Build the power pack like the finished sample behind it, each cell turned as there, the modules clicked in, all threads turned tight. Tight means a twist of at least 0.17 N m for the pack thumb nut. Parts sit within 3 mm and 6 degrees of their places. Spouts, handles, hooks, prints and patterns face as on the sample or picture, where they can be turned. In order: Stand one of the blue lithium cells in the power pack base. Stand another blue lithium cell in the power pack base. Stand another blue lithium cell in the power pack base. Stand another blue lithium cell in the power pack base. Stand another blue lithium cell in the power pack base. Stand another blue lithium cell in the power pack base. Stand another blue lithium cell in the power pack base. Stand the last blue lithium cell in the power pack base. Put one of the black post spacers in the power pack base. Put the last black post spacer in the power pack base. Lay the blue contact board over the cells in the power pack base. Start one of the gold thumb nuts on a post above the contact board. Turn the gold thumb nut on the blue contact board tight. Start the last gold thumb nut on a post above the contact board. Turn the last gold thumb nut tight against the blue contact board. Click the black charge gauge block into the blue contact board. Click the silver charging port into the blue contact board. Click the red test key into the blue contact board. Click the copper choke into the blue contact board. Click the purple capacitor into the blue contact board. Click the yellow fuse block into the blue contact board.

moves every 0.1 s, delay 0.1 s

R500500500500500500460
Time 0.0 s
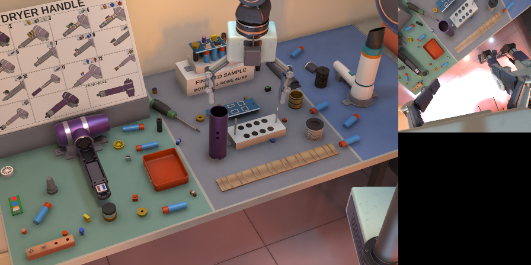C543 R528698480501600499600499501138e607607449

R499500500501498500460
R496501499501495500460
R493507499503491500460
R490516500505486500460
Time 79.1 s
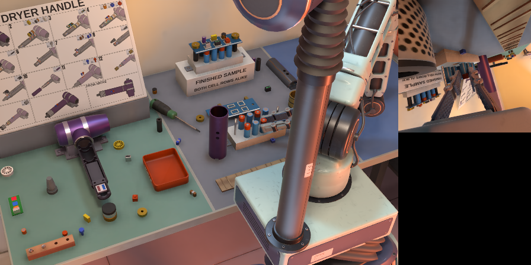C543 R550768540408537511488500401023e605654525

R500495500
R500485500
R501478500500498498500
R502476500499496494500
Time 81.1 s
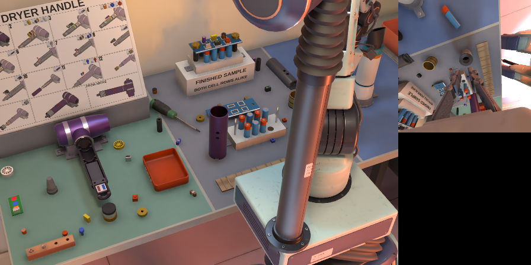C543 R585751546476597491535500406023e571617503

R523503505506492484500
R522504505507492485500
R522506505507492486500
R521507504508492486500
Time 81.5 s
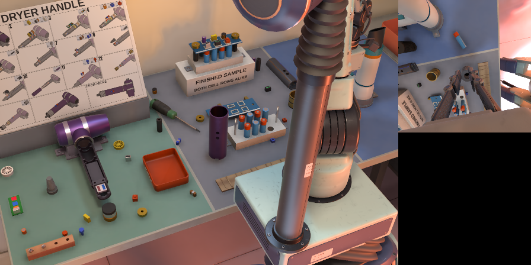C543 R595753548499600499547500412023e567615500

R520509504508492486500
R520511504509491485500
R518514504509491486500
R515517503510492486500
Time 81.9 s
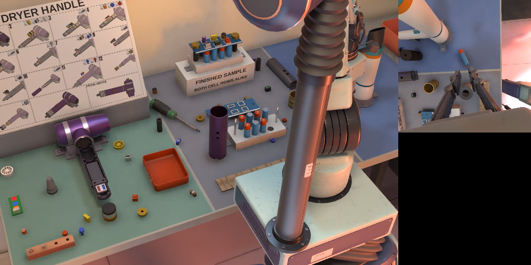C543 R604758550519597513558500419023e563615500

R512518503510492487500
R509519503510492487500
R507520502510492488500
R503518501509493490500
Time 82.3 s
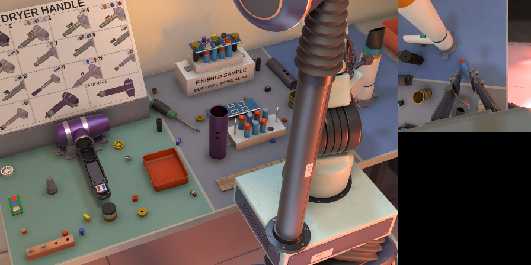C543 R608766551534589531568499427023e559621507

R502513500506496494500
R500508500
R500504501
R500501500500500500500
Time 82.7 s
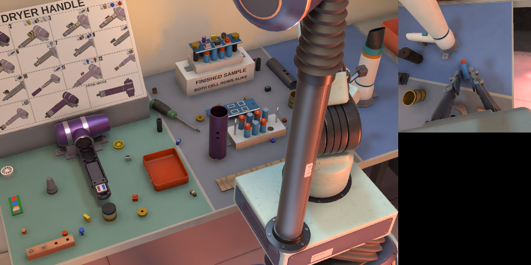C543 R609771551539584539572499430023e557628516

hold
hold
hold
hold
R500504500501500500506
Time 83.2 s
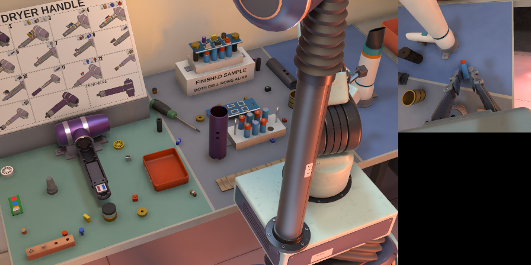C543 R609771551539584539572499430023e557628516

R500509500
R500512500
R500512500
R500510500
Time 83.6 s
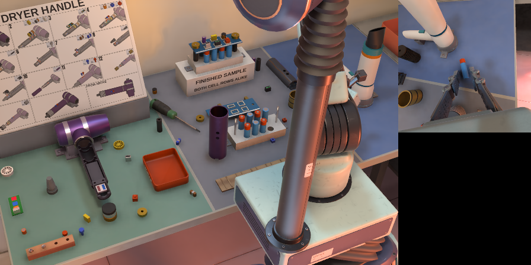C543 R609775551539583540572500430029e558631519

R500507500
R500504500
hold
hold
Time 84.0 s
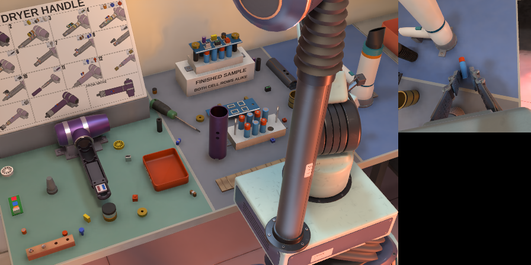C543 R609778551539583540572500430029e558634522

hold
R500500500500500499471
hold
hold
hold
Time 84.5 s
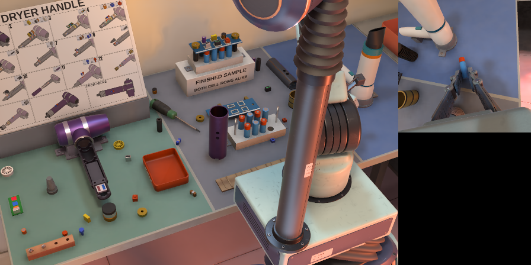C543 R609778551539583540572499430017e558635522

hold
hold
hold
hold
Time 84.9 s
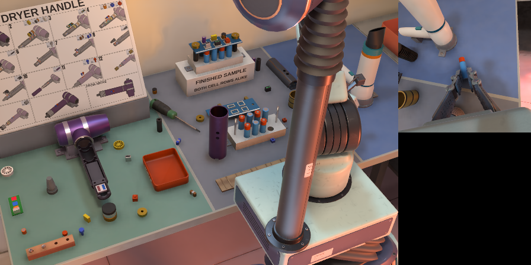C543 R609778551539583540572499430016e557635522

R500496500500500501500
R500490500498501502500
R500484499496505505500
R498480499493508508500
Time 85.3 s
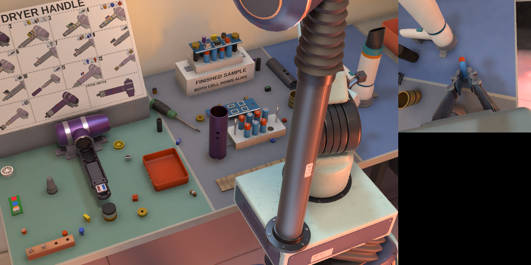C543 R609775551538585537571500429016e558632520

R497478499491510511500
R495477499490511512500
R494478498491510512500
R491479497491510513500
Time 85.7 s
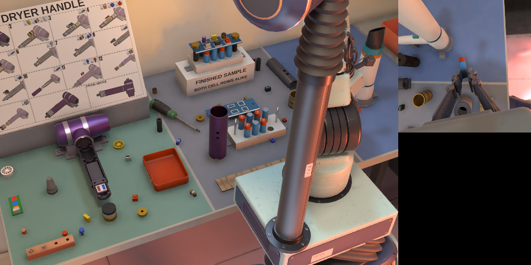C543 R607765551528594521559500419016e561621508

R489480496492511513500
R486481497492511513500
R484484497493510513500
R482486496493510514500
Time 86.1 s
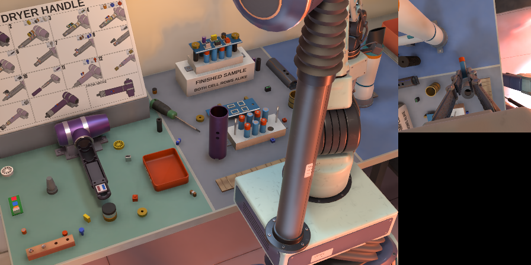C543 R602756549511599506545500411016e564616502

R480488496494510514500
R478490496495510515500
R477493496495510515500
R477495496496510515500
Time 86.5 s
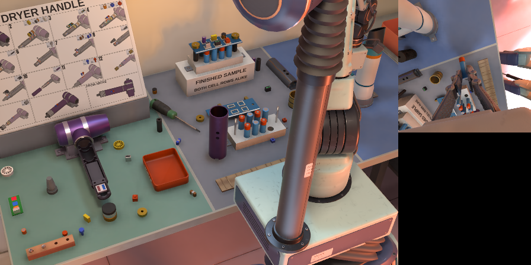C543 R593751547490599497531500405016e568615500

R476497495496510515500
R476498495497510515500
R476499496498511515500
R476500496498511515500
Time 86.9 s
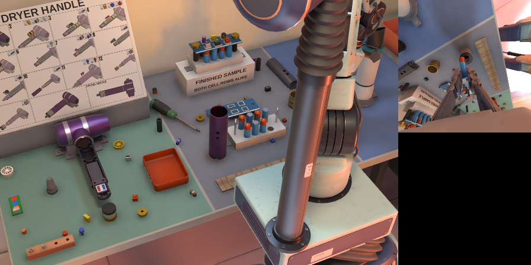C543 R582750546468595495516500401016e572616501

R476501496498510515500
R476502496499510515500
R476502496500510516500
R477503496501510515500
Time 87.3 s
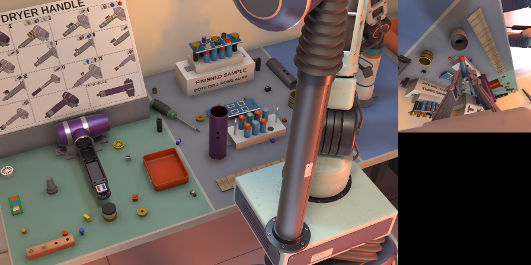C543 R572750544447585499500499400016e577618503

R477505496501510515500
R477506496502510515500
R479509496502510515500
R481512497502511515500
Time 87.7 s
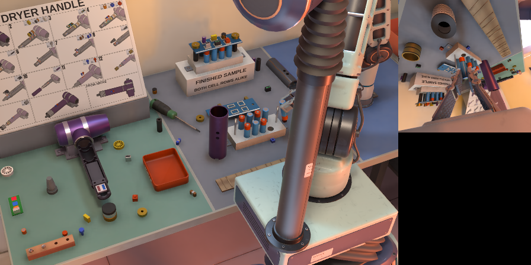C543 R561752542430570511485500401016e584622506

R486515498503509513500
R493516498503507510500
R497513499502505506500
R499509500
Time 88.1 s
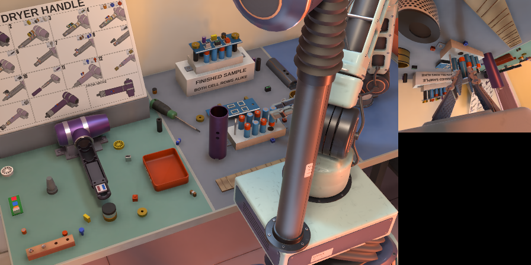C543 R556758542420556523472500404016e595632514

R500504500
hold
hold
hold
hold
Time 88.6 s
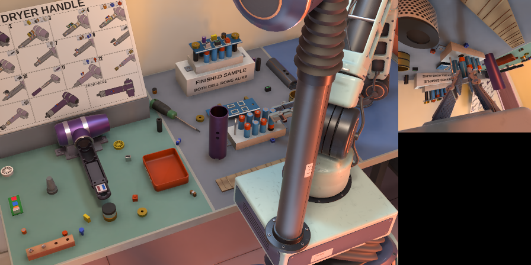C543 R556760542420556524471500404016e597634515

hold
R500503500
R499505499
R499504500
R500503500
R501504500
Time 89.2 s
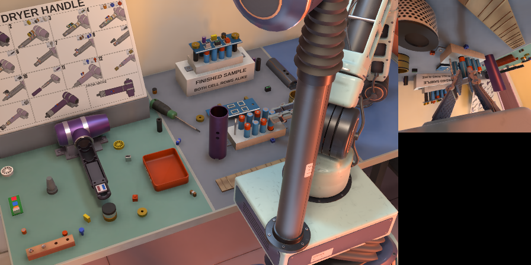C543 R556761542420555524471500404016e598636516

R500505500
R500504500
hold
hold
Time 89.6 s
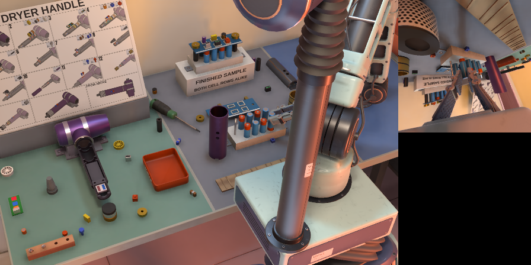C543 R556763542420555524471500404016e598637517

hold
R500502499
R500504499
R500506500
R500508501e505506503
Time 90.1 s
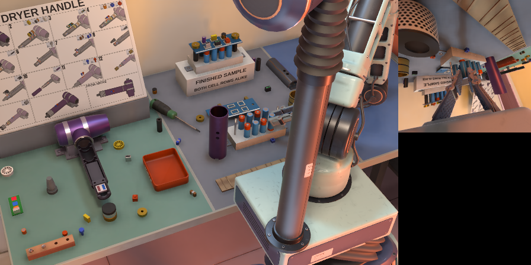C543 R556764541420556524471500404016e599638518

R500507500e505505502
R500504500e503503501
hold
hold
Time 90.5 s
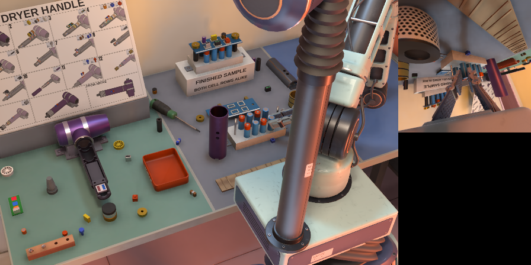C543 R556766541420555524471500404016e600640518

R500502500500500499510
R500502500500500499507
hold
hold
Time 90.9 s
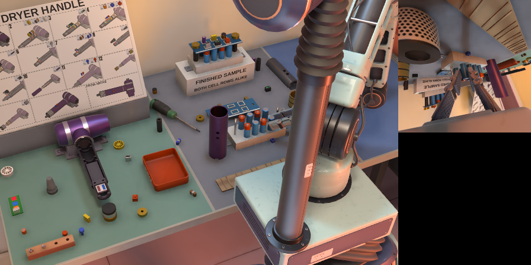C543 R556767541421556524471500404023e600640519

R500494500
R500484500
R499472504499500498500
R499461511498500494500
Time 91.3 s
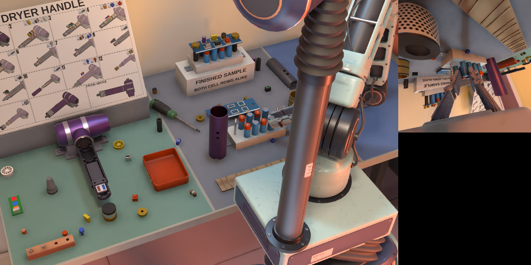C543 R556764542421556524471500404023e599637517

R498462524497499490500
R497474538496499487500
R496484549495499485500
R495490553495500485500
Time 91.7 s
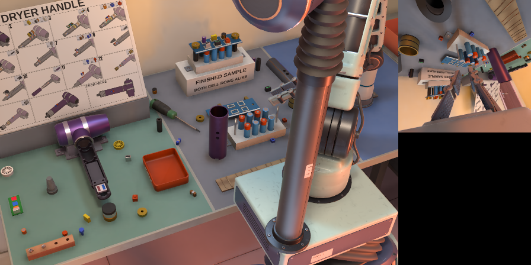C543 R556750551429568520472500404023e584622506

R496494553496500485500
R496497553496500485500
R495499554496501484500
R496501553496501485500
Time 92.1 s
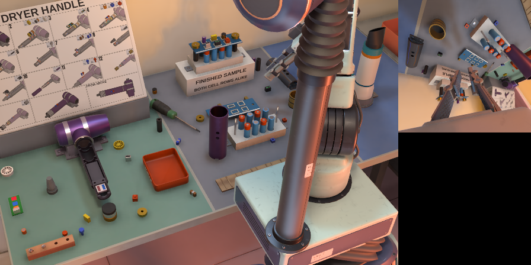C543 R554746574447584513474499404023e571622509

R496502553496500485500
R496505553496500484500
R495509551497500484500
R496513551497500485500
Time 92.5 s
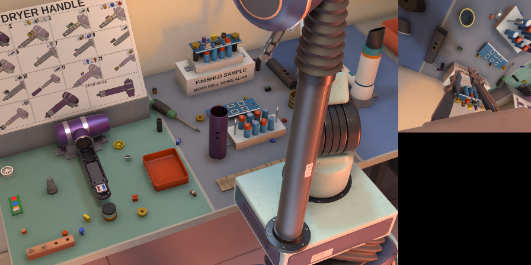C543 R552747598468595507474498404023e558633520

R497520547496500485500
R498529540496500485500
R498532527497500487500
R499527513499500492500
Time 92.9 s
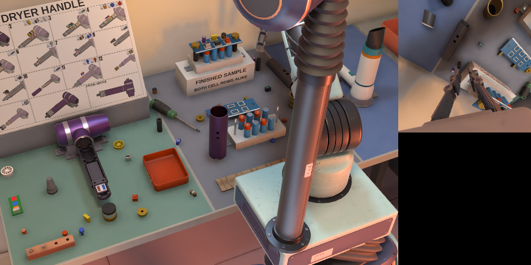C543 R550755618491600500474498403023e549657535

R501518503500500496500
R502510500
hold
R500502500
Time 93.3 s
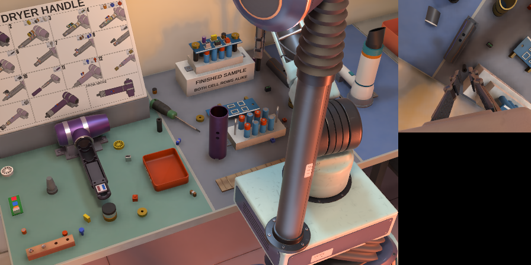C543 R550764621500600499474498403023e546667538

hold
hold
hold
hold
R500504499500500500505
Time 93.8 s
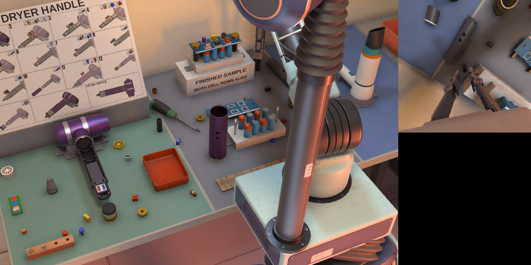C543 R550764621499600499474499403023e546668538

R500509499501500499500
R500514499
R500515499
R501512500
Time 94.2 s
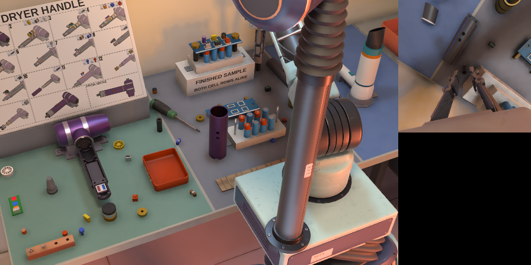C543 R550769621500600500474500403028e545668538

R500508500
hold
R500501500
hold
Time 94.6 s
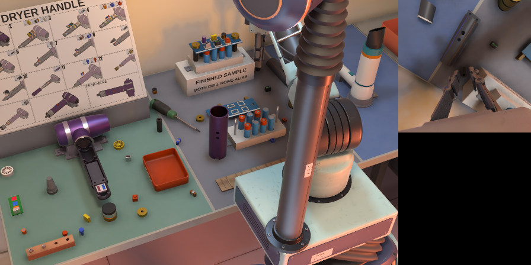C543 R550772621500600500474500403028e545670539

hold
R500500500500500500472
hold
hold
hold
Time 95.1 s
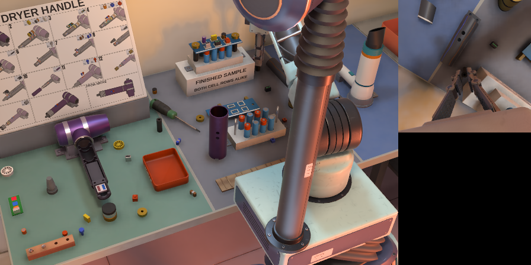C543 R550772621500600500474500403015e546670539

hold
hold
R500498500
R500488500
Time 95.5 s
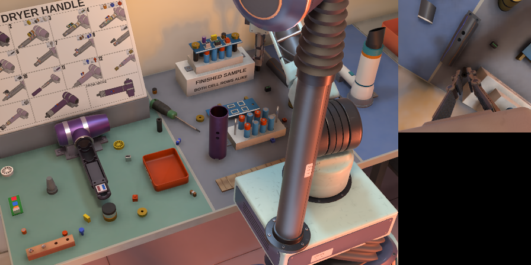C543 R550772621500600500474500403014e545670539

R500478497
R502473481500495500500
R505475463500490500500
R505478453500487500500
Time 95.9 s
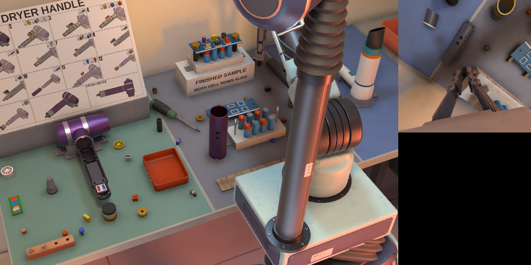C543 R551763615500600500479500402014e544661535

R505483448499486500500
R505486446498485500500
R506486446498486499500
R506486446498486499500
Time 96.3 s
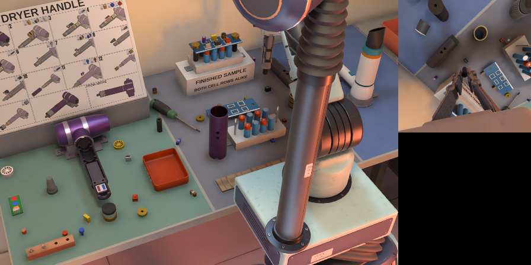C543 R553755593499600501501501400014e543638521

R505487447498486500500
R505488447498486500500
R506488446499485500500
R506488447499486500500
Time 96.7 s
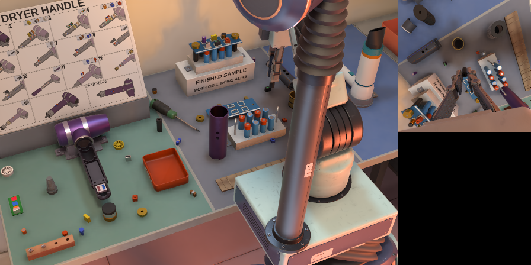C543 R555749569500600500522500402014e546622506

R505490450498487500500
R504497463498490499500
R502503478499494499500
R501505491499497500500
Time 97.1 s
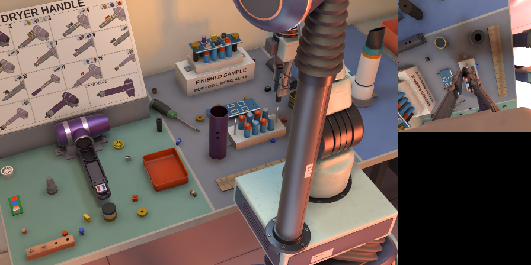C543 R558746550500600499538499408014e552612491

R500504498
R500503500
hold
hold
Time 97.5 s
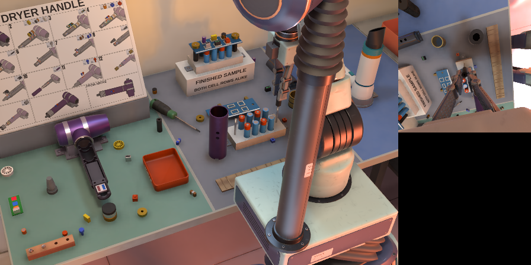C543 R558748549500600499540499408014e552612491

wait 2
R501502500501500500500
R501504500501500499500
R500505500
R499504500
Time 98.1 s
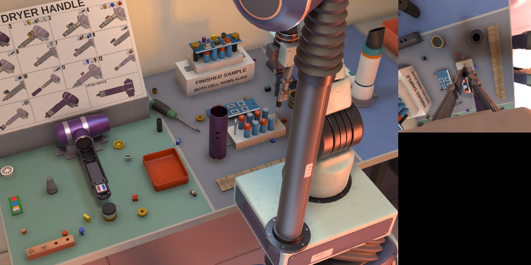C543 R558748549500600499540499408014e552612491

R500504500
R500504500
R500503500
hold
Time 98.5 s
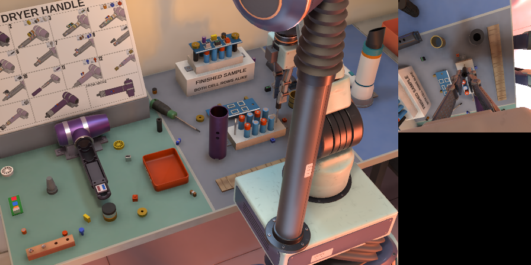C543 R558750549500600500540499408014e551613493

hold
R501505500
R501511500
R500517500
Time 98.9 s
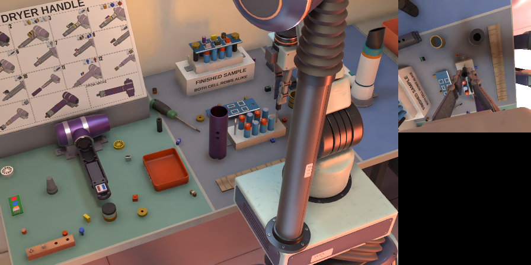C543 R558751549500600500540499408014e551613493

R500520500
R500521500
R500519500
R501515500
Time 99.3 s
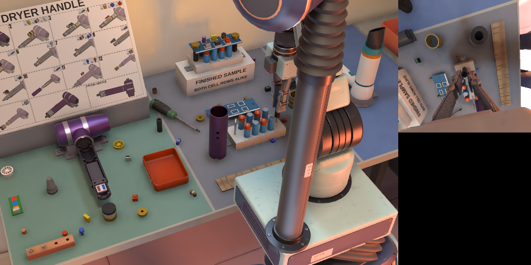C543 R558760549501600499540499408014e550617500

R501510500
R501505500
hold
hold
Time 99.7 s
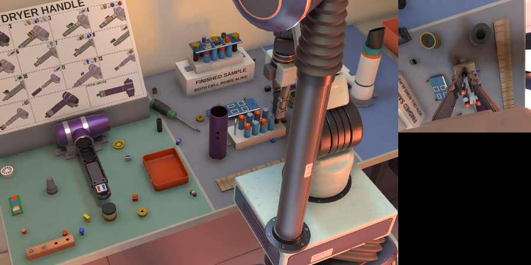C543 R558764549500600499540499408014e550619503

R501500500500500500510
R501500500500500500507
hold
hold
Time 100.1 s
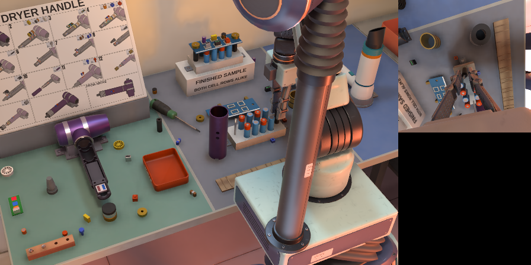C543 R558765549500600499540499408021e550619503

R499494500
R499483500
R490477499500498500500
R474479499500495500500
